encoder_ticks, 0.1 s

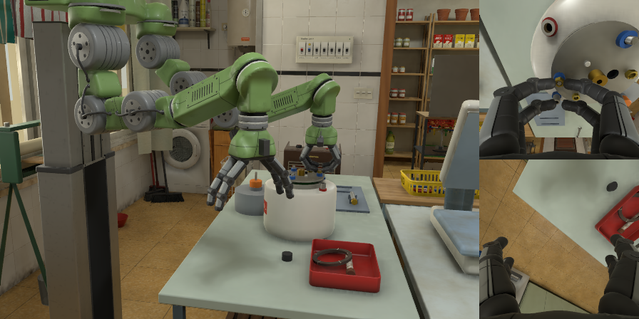R joints 23 -2 87 28 62 -149 -2, 506 -376 228, 0 1 -100, 76 66 0, 126, tips 19 -85 140, 18 85 140, -18 85 140, -18 -85 140. L joints -16 49 3 60 106 150 127, 642 84 189, 1 19 -98, -100 5 0, 9, tips 19 13 131, 18 -13 131, -18 -12 131, -18 12 131. Torso joints 756. Base. Camera 646 -1236 503, -19 96 -21, 98 19 1
2309,2026,3036,2369,2750,347,2020,126,19,-85,140,18,85,140,-18,85,140,-18,-85,140,1864,2607,2081,2728,3252,3760,3488,9,19,13,131,18,-13,131,-18,-12,131,-18,12,131,756,0,0,2048

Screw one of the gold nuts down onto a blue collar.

2309,2026,3036,2369,2750,347,2021,126,19,-85,140,18,85,140,-18,85,140,-18,-85,140,1864,2607,2081,2728,3252,3759,3488,11,19,15,131,18,-12,131,-18,-7,131,-18,7,131,756,0,0,2048
